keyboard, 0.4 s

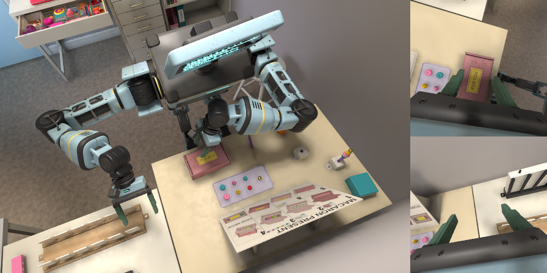R -262 793 145, 28 67 -69, -93 2 -35, 94. L -69 835 411, -36 92 -16, -39 1 92, 60. Base. Camera 1752, -5 87 48, 100 6 0

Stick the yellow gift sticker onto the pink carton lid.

esc
